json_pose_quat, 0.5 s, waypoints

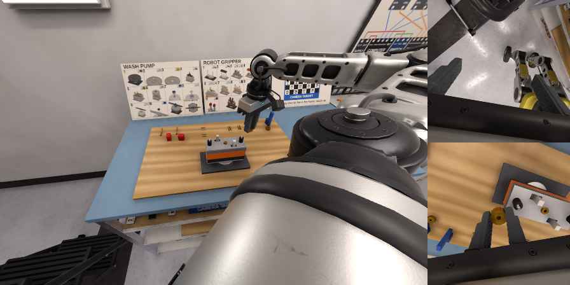R 248 -462 178, 0 0 -100, 21 98 0, 22. L 288 365 388, 0 0 -100, 0 -100 0, 110. Base. Head -51 45. Camera 91 -63 503, 45 -55 -70, -77 -63 0
{"right": {"position": [0.248, -0.462, 0.178], "rotation": [0.000, 0.103, 0.995, -0.002], "gripper": 0.022}, "left": {"position": [0.288, 0.365, 0.388], "rotation": [0.000, -1.000, -0.001, 0.000], "gripper": 0.110}, "base": [0.000, 0.000, 0.000], "head": [-0.885, 0.781]}

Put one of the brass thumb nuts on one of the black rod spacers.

{"right": {"position": [0.258, -0.430, 0.186], "rotation": [0.003, 0.019, 1.000, 0.000], "gripper": 0.000}}
